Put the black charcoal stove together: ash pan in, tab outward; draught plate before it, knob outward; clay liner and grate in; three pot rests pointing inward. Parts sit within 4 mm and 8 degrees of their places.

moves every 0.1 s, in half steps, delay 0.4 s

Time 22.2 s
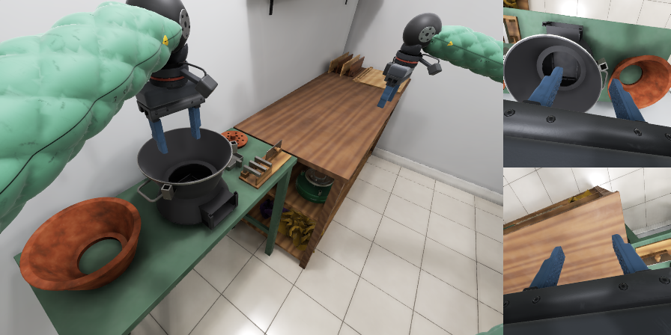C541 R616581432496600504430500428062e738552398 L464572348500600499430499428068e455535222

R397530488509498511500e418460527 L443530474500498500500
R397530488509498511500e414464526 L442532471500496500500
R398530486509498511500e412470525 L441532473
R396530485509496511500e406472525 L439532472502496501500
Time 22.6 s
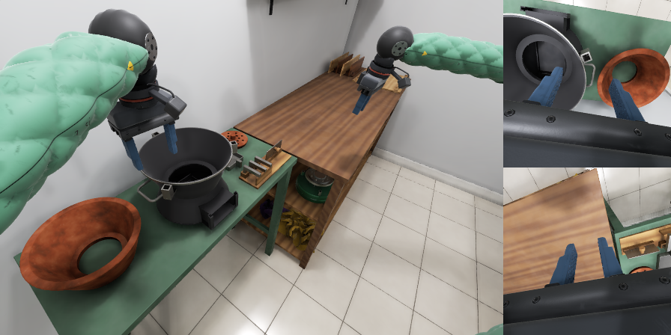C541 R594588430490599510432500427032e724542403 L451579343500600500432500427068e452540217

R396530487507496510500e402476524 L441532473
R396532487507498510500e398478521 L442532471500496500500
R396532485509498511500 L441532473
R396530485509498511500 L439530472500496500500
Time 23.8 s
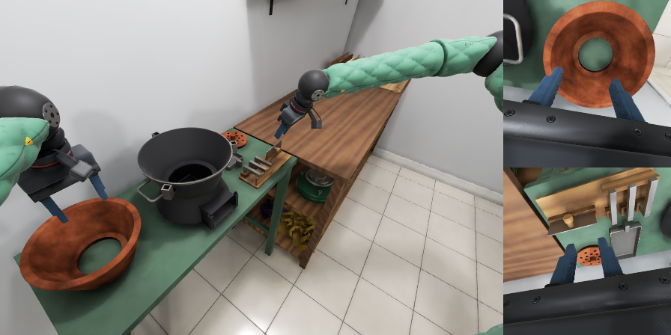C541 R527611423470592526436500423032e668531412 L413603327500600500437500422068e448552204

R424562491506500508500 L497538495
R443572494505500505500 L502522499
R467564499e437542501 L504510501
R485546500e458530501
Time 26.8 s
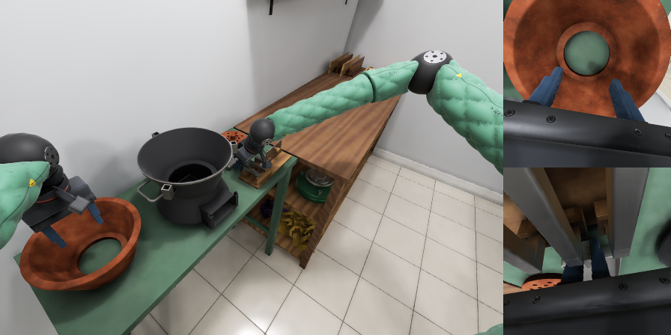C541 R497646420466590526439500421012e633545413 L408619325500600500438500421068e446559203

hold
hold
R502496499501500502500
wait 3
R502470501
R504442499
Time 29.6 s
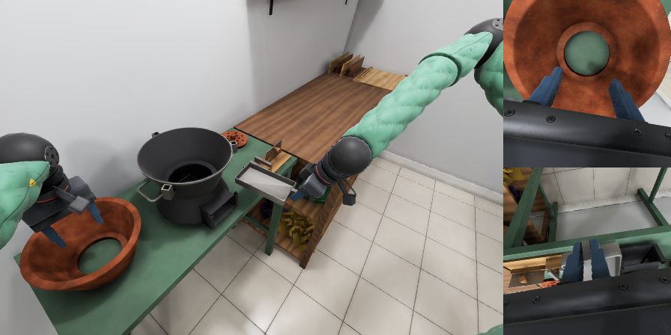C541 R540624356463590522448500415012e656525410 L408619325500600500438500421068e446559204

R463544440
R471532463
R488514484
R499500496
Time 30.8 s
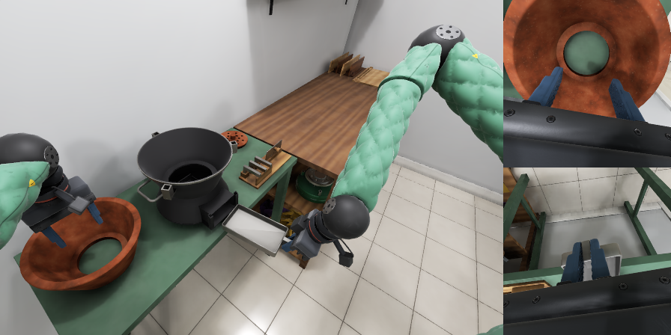C541 R531639331462590522450500413012e623530405 L408619325500600500438500421068e446559203

hold
R499496502
R496496505502498501500
R494496507
R494496507
R494496507
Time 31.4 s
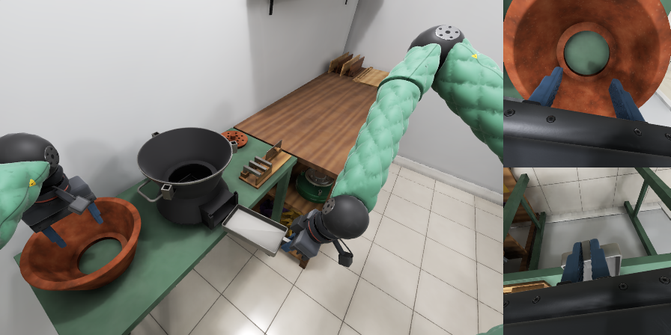C541 R531639331462590522450500413012e623530405 L408619325500600500438500421068e446559204

R496496507
R495496509
R497496510
R497496510
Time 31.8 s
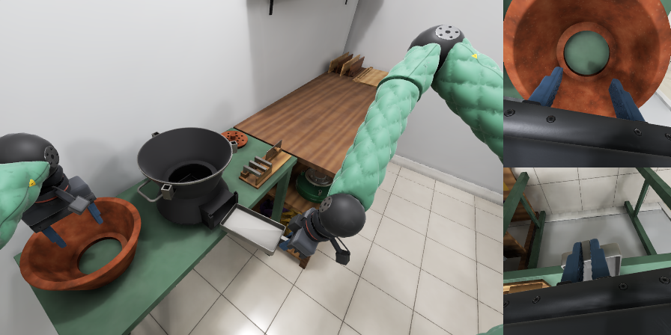C541 R530639332462590522451500413012e623530405 L408619325500600500438500421068e446559204

R497496510
R496496507
R494496507
R493496504
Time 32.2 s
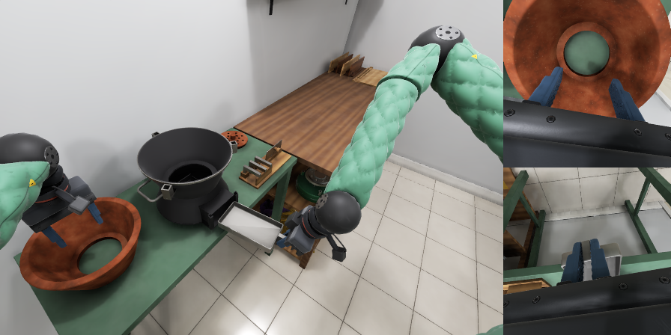C541 R528639334462590522451500413012e624530405 L408619325500600500438500421068e446559204

R493496504
R492496506
R492496506
R495496503
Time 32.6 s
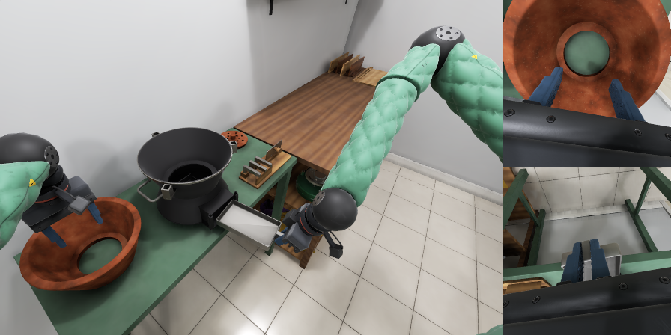C541 R527639336462590522451500413012e624531405 L408619325500600500438500421068e446559203

hold
hold
hold
R496496493499506502500e479502492
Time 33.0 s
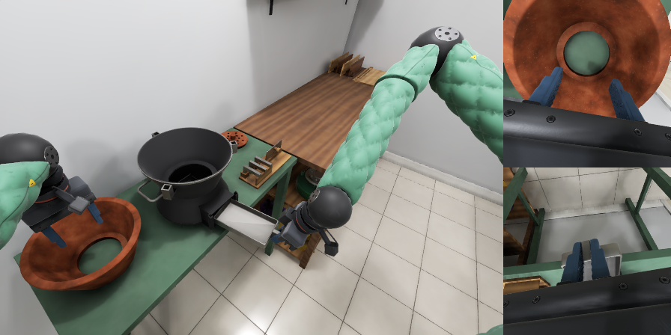C541 R525639337462590522451500413012e623531405 L408619325500600500438500421068e446559204

R485496485499514502500
R478496483499516502500
R472498490500516500500
R460498508501512502500
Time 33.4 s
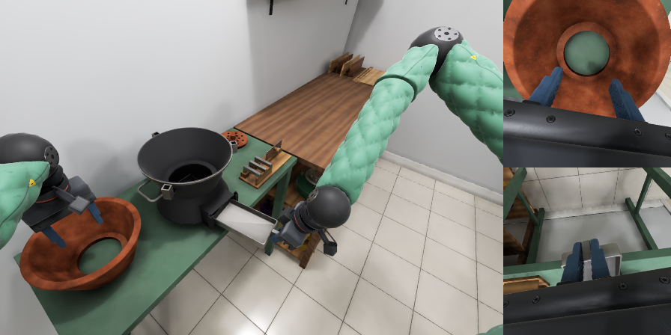C541 R524639337462590522450500413012e623531405 L408619325500600500438500421068e446559204

R449498525501510502500
R441500540
R436500549e478518496
R435500552e478518496
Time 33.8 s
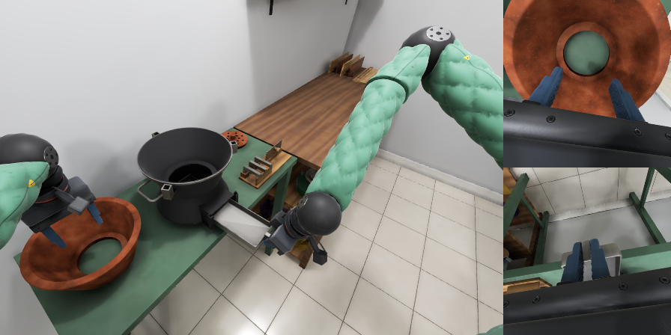C541 R518639334465590526441500420012e615530402 L408619325500600500438500421068e446559203

R436500551e478522498
R438500551e476526497
R440500550e474526497
R449500542e473524494
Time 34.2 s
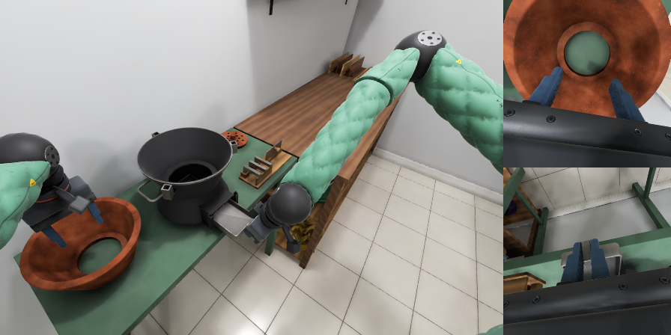C541 R503640345466590527438500421012e610533400 L408619325500600500438500421068e447559204

R461498535
R473498523
R483498516
R492498508
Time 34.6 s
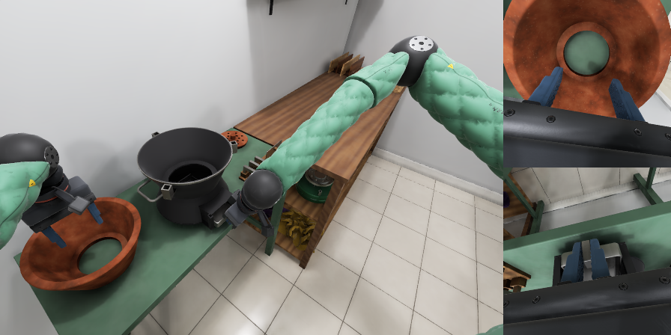C541 R490641355466590527438500421012e607536400 L408619325500600500438500421068e447559203

R499500504500500500514
hold
hold
hold
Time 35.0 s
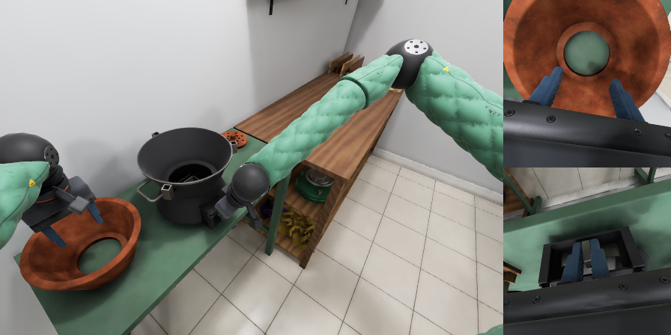C541 R486641359466590527438500421012e605537400 L408619325500600500438500421068e447559203

R502496499
hold
hold
hold
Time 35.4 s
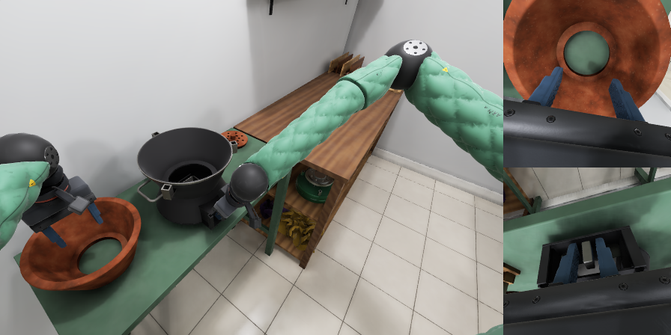C541 R485641359466590527438500421026e605538400 L408619325500600500438500421068e446559203

hold
R502496501505500505500
R502496501509500513500
R504494501515500519500
R504494501520500524500
R502494501522500527500
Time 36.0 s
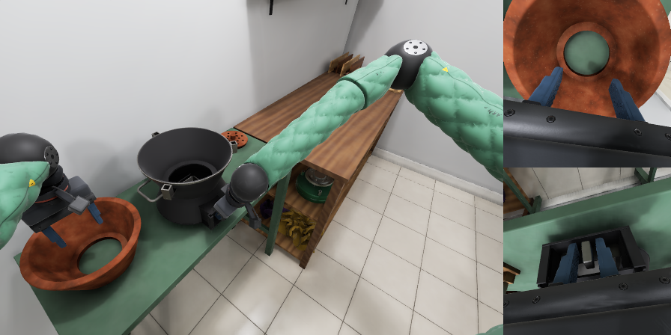C541 R485641359465589528438500421026e605537400 L408619325500600500438500421068e447559203

R502494501520500526500e489518501
R502494501515500521500
R502494501510500515500
R499496504506500508500
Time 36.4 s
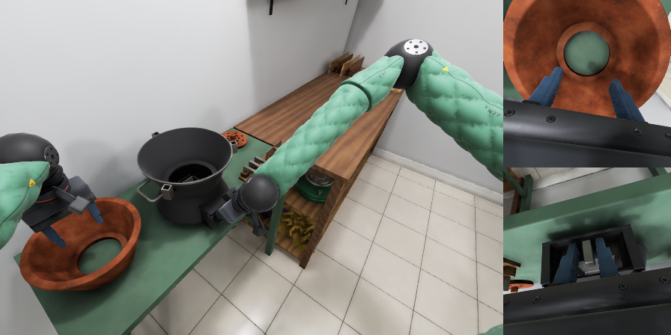C541 R485641359453580538438500421026e605537400 L408619325500600500438500421068e447559203

R496498505505500505500
R492498508
R491498510
R494496507
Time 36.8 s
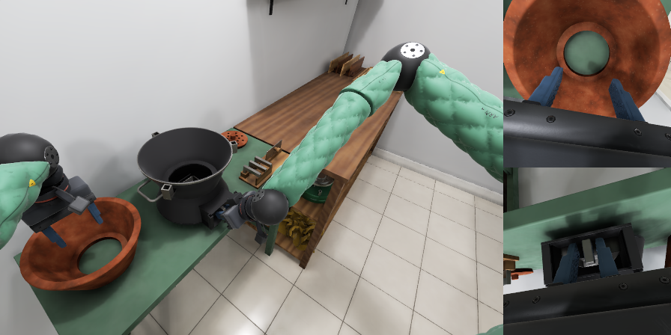C541 R485640359443569545438500421026e605539400 L408619325500600500438500421068e446559203

R499496502
hold
hold
hold
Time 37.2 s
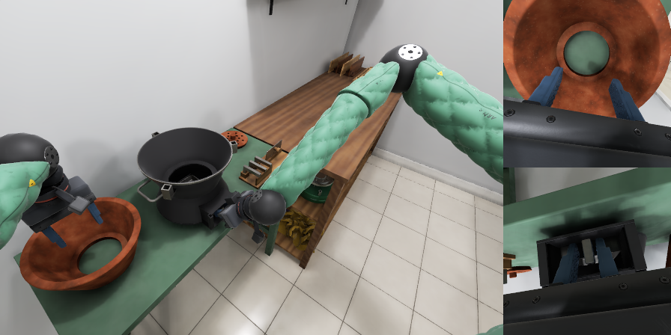C541 R483640361442567546438500421026e604540400 L408619325500600500438500421068e446559203

hold
R516484488
R534470476
R550454468e517472499
R561446467e527464499
R561454488499500498500
R561466519497500497510
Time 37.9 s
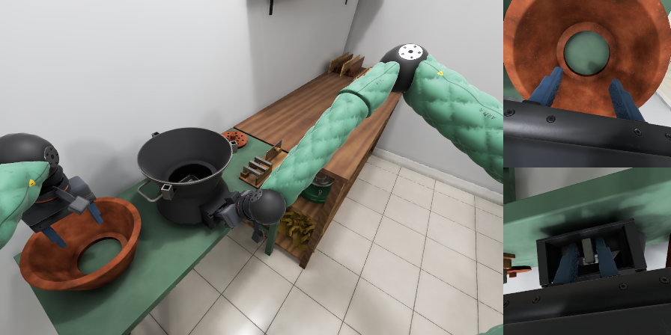C541 R485638359442567546438500421026e606538400 L408619325500600500438500421068e446559203

R557482556495500495500
R554494580494500492500e583500532
R551498591494500492500e583502530
R553496594494500492500e584504526
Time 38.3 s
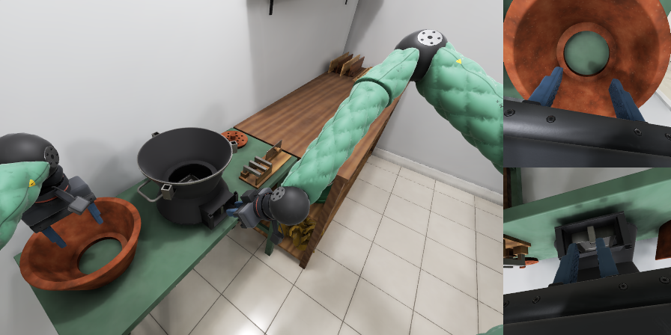C541 R497629355442568545438500421026e616530402 L408619325500600500438500421068e447560204

R552496589494500492500e583508523
R551498591493500494500e587532529
R551498591493500494500e590552534
R553500592494500492500e582542525
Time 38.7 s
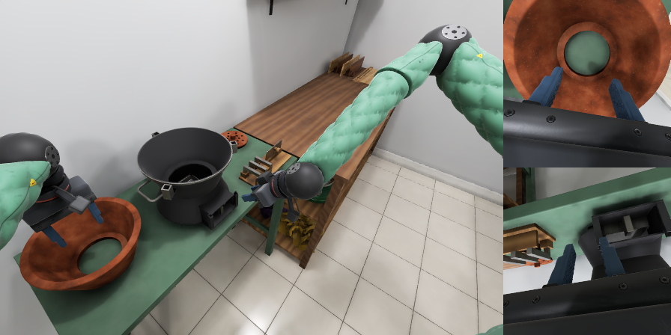C541 R507628370445572543438500421036e631530407 L408619325500600500438500421068e446560204

R553500594496500493500
R553498592496500493500e572544516
R552496589494500492500e569544513
R553498592494500492500
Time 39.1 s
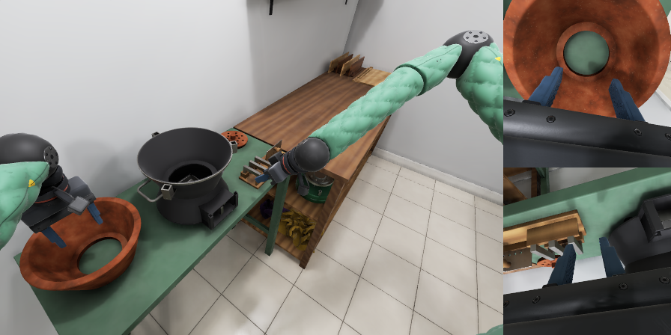C541 R519628392449577539439499421036e657536414 L408619325500600500438500421068e446560203

R551496593495500495500
R549498584495500495500e545530504
R538498565495500495500e533540507
R527498545497500495500e517534507
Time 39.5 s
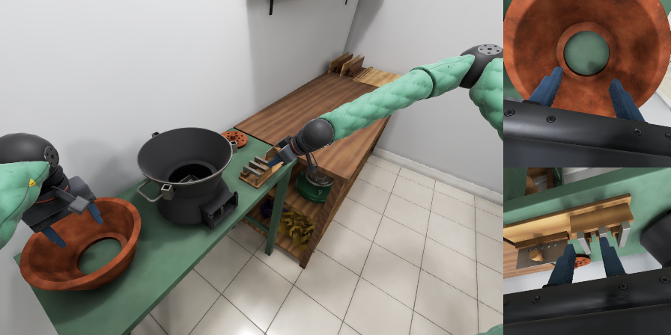C541 R529628411454581535439500421036e674542416 L408619325500600500438500421068e446560203

R514498523
hold
hold
hold
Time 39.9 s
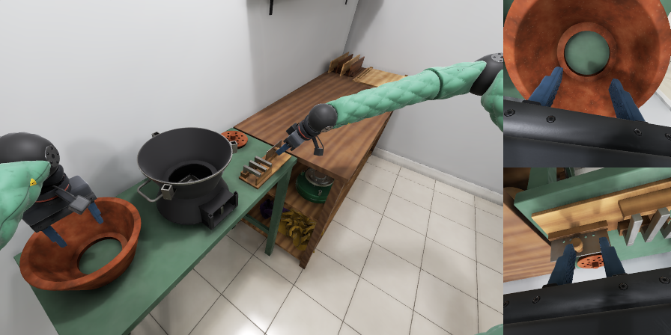C541 R538628428457584532439499421036e685548416 L408618325500600500438500421068e446560203

hold
hold
R501496498
hold
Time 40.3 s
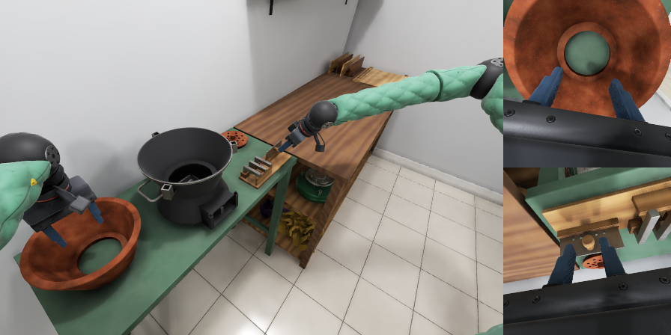C541 R539628430458585532439500421036e686549416 L408619325500600500438500421068e446560203

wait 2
R495508503
R490520507501500502500
R485530510
R485530510
R487524509
R492514506502500501464
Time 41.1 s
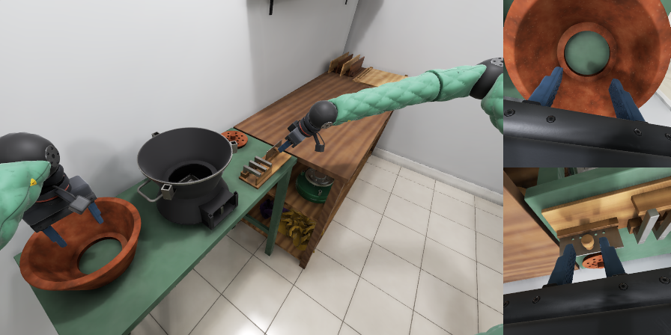C541 R539629430458585532439500421036e685549417 L408619325500600500438500421068e446560203

hold
R501498498
R501494498
hold
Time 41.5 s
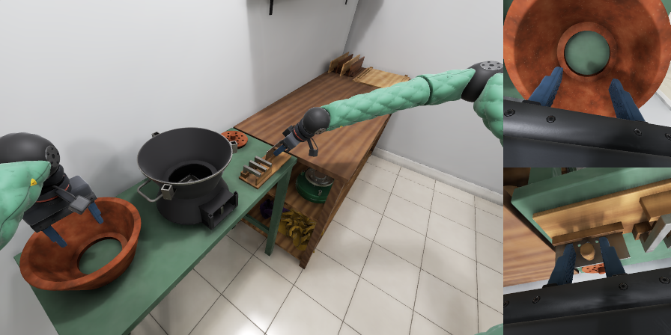C541 R535635433457584533439500421036e681552418 L408619325500600500438500421068e446560203

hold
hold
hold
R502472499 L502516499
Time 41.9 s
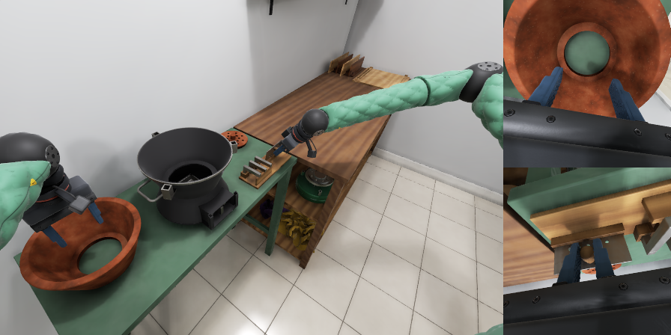C541 R535636433457584533439500421019e680552418 L408619325500600500438500421068e446560203

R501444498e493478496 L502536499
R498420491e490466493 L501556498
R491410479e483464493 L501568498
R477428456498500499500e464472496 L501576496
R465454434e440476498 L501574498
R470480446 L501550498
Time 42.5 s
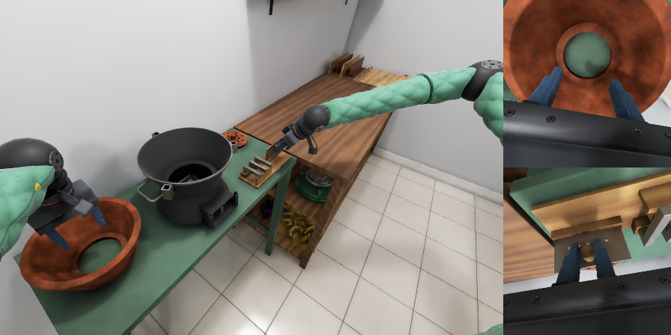C541 R535629433457584533439500421021e681547417 L409624325500600500438500421068e446563204

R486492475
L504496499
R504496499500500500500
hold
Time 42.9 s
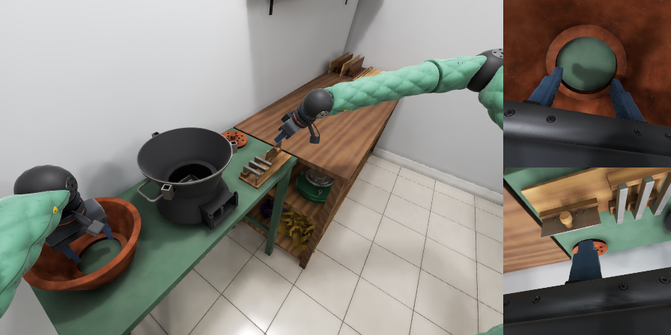C541 R529616423457584533439500421000e676541416 L408640325500600500438500421068e445569204

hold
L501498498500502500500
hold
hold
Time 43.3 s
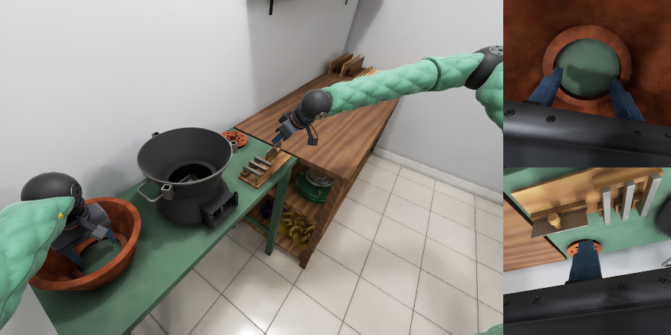C541 R528616421457584533439500421000e675541416 L409641325500600500438500421068e445569204

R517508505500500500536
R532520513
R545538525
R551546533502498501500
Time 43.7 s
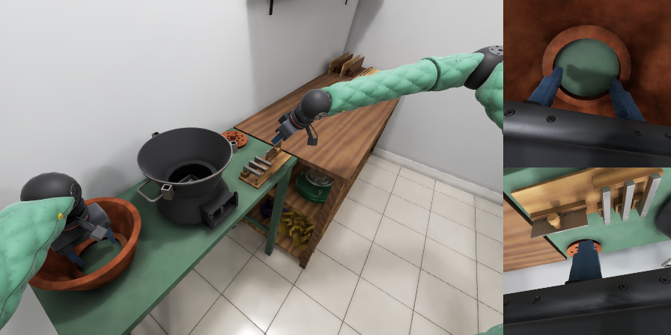C541 R528616421457584533439500421000e675541416 L408641325500600500438500422068e445569204

R539540530
R527530522
R512514510
hold
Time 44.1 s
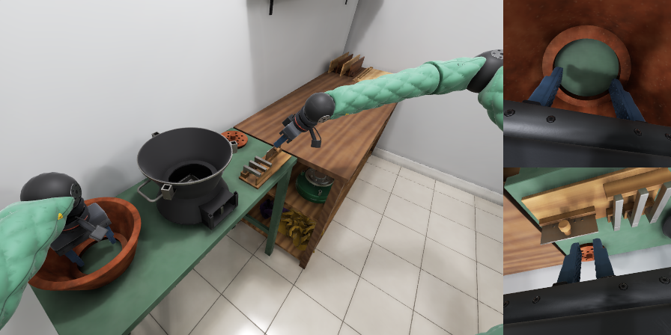C541 R535622425457584533439500421036e683547416 L409641325500600500438500422068e445569204

R501496498
Re485496502
hold
hold
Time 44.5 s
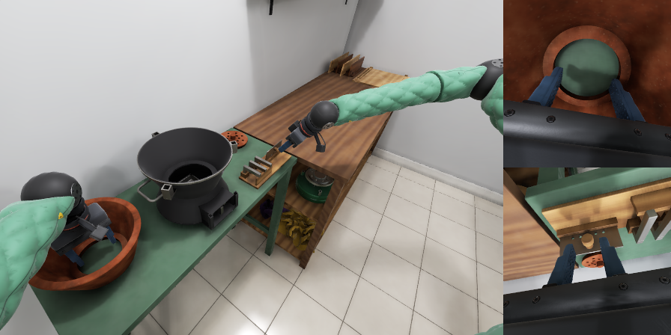C541 R540628429457584533440500420036e686550417 L409641325500600500438500422068e445569204

hold
hold
hold
R499498498
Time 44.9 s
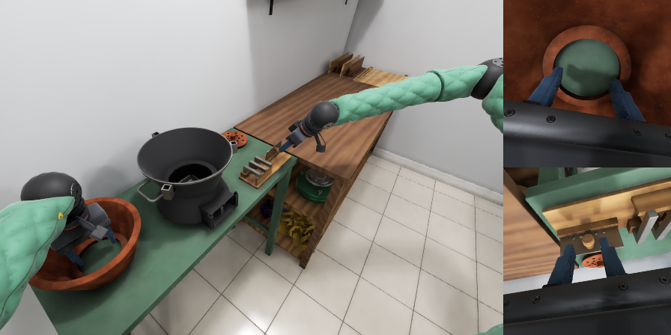C541 R540628429457584533440500420036e686549416 L409641325500600500438500422068e445569204

hold
R501496498
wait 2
R495510503499500502500
R489522509
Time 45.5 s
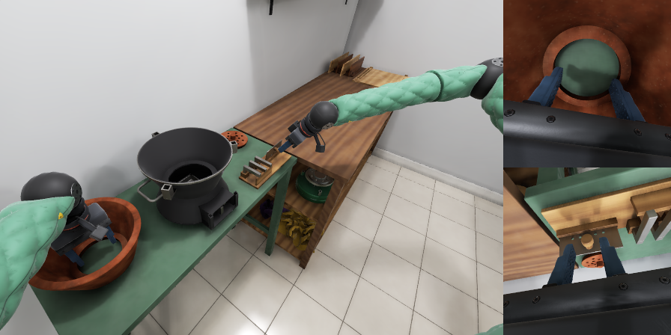C541 R539628429457584533440500420036e686549416 L409641325500600500438500422068e445569204

R484530512
R484530512502502501500
R489524509
R492516506499502502464
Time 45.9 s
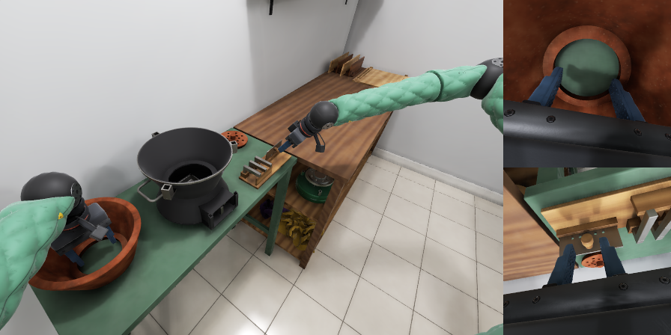C541 R538630430457584533440500420036e684550417 L409641325500600500438500422068e445569204

R498504501499500502500
hold
R501494498
hold
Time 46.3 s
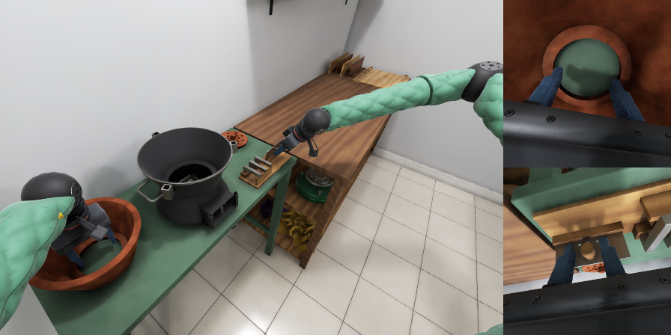C541 R535636433457584533439500421036e681552418 L409641325500600500438500422068e445569204

hold
hold
hold
hold
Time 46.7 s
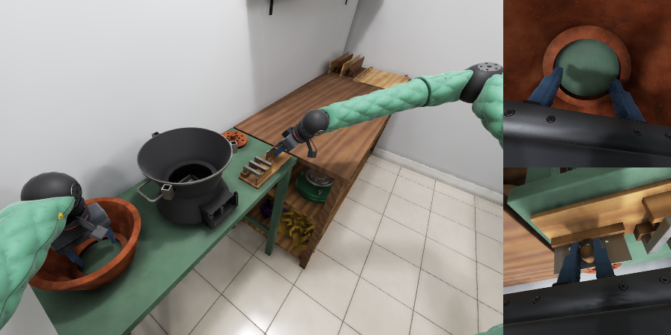C541 R535636433456584533439499421019e681553418 L409641325500600500438500422068e445569204

R501470498e486488498 L502512499
R501444498e491476495 L502524499
R496420491 L501528498
R491412479 L501522498
R479426457501500498500 L501514498
R465454434e440472498 L501502498500498500527
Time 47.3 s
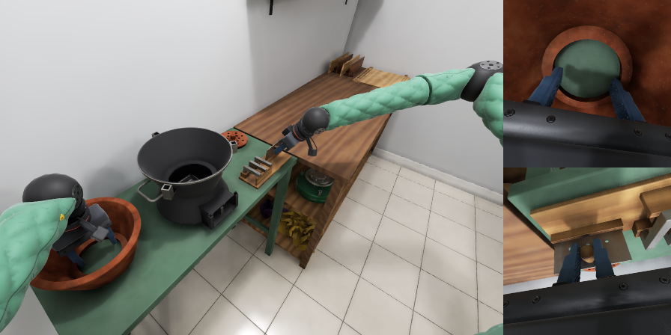C541 R535631433456584533439499421019e681550417 L409644325500600500438500422068e445570204

R451476416499500498500e419474498 L501496498
R446492404e411478498
R446502397e405482496
R445500399500500500500e402484493
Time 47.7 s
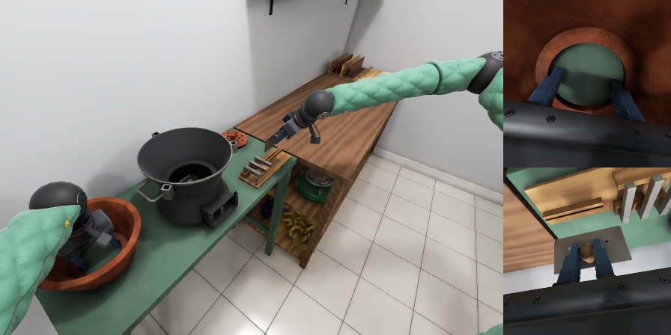C541 R530617425457584533439500421019e678543416 L409647325500600500438500421071e445572205

R446500397498500499500e399488490
R447498400e400490486
R447500402499500498500e397490483
R447500402e394492478
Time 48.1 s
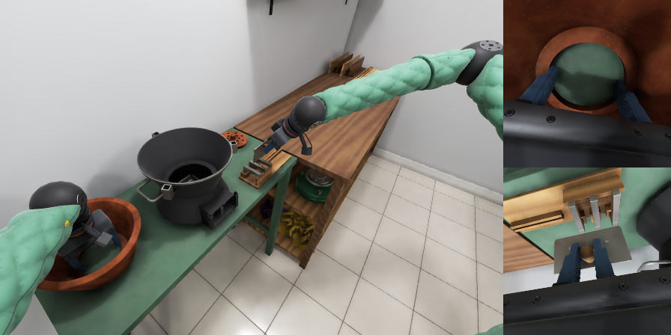C541 R518617404458584533439500421019e661537415 L409647325500600500438500421080e445571205

R445498401e395494475
R447500402498498499500e398496471
R449500402
R451498409498500499500
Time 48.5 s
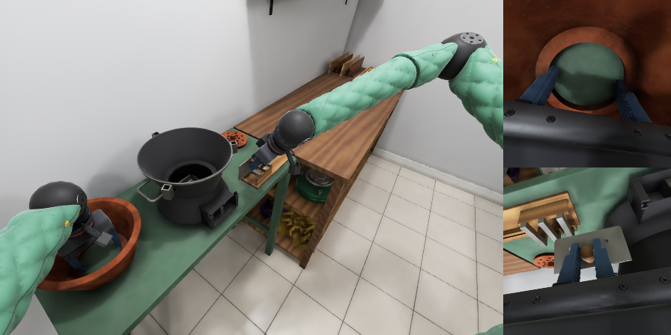C541 R506617383459586532438500421019e641533411 L409647325500600500438500421080e445571205

R461498425
R475498449
R487498473
R498496493500500500500
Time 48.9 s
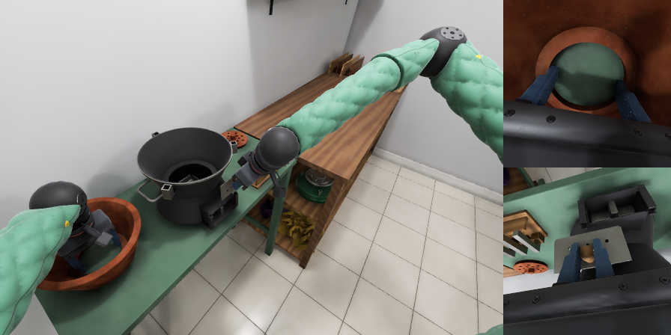C541 R496618364460586531439500421019e626531406 L409647325500600500438500421080e445571205

hold
hold
hold
hold
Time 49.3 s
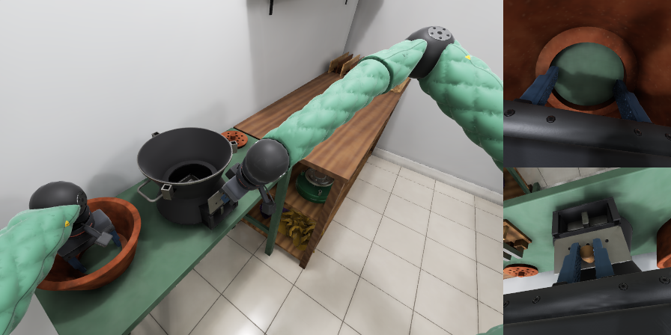C541 R490618355460586531439500421019e615531401 L409647325500600500438500421080e445571205

hold
R504496501
hold
R504498499
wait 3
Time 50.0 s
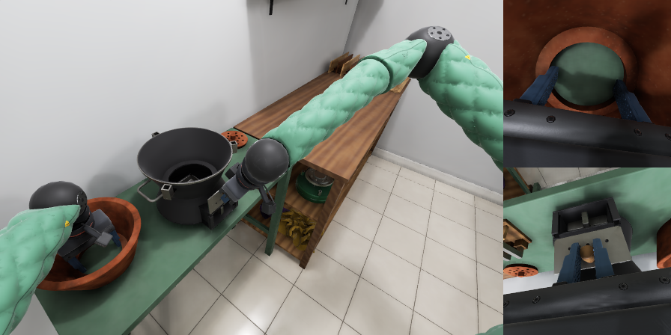C541 R490618355460586531439500421019e615530401 L409647325500600500438500421080e445571205

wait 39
R502498501
R502504501
R502506501
R502508501499500502500
R502508501
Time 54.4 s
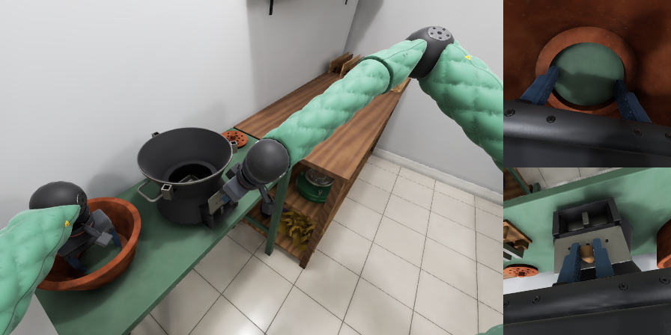C541 R490618355460586531439500421019e614531401 L409647325500600500438500421080e445571205

R504508501e488510499
R504506499
R502506499
R502508499
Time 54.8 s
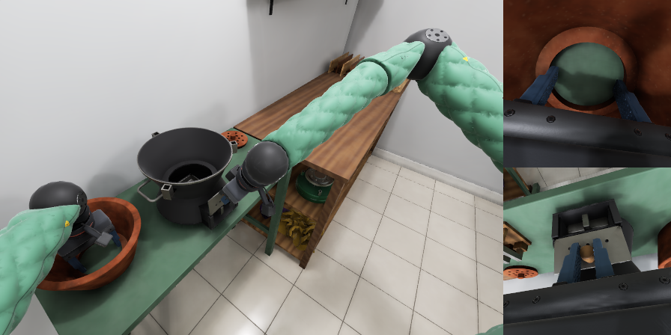C541 R490620355460586531439500421019e614532402 L409647325500600500438500421080e445571205

R502508501
R502508499
R504508499
R504506499
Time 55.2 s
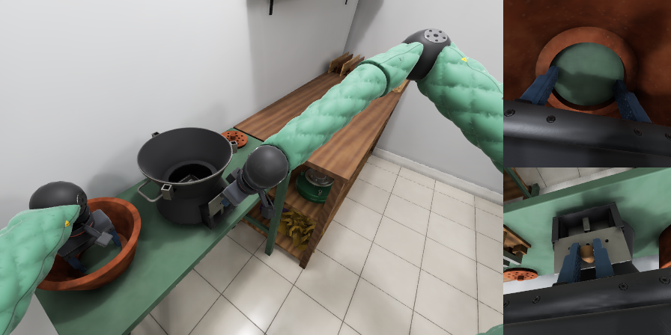C541 R490623355460586531439500421019e613532402 L409647325500600500438500421080e445571205

R502506501
R502508501
R502508501
R504506499
